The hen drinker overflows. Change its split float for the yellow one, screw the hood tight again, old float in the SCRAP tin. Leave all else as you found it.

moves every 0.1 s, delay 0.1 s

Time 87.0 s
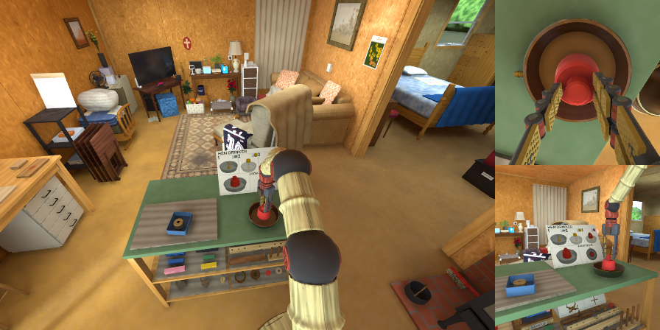C539 R524724437500600500555500417041e529587355

hold
hold
hold
hold
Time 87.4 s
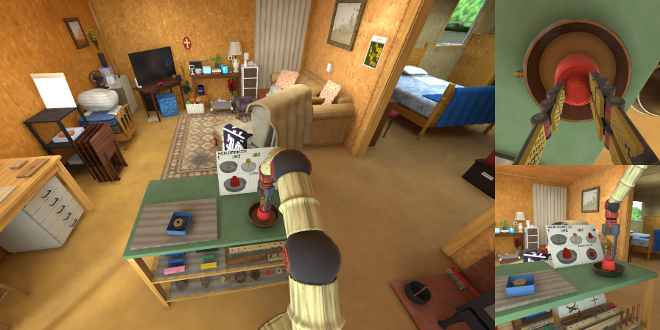C539 R524724437500600500555500417032e529587355

hold
hold
R499498498500513500500
R499498498500535500500
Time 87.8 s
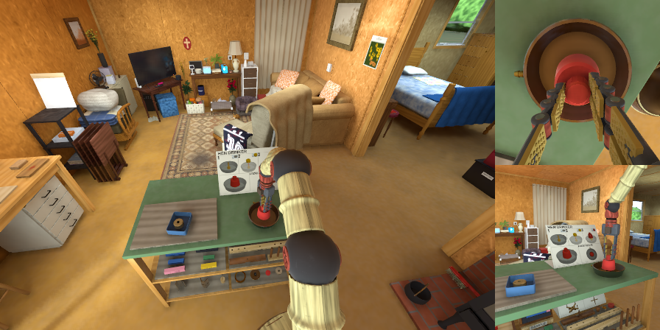C539 R524724437500600500555500417032e529587355

R499498498500551500500
R499498498500557500500
R499498498500558500500
R499498498500557500500
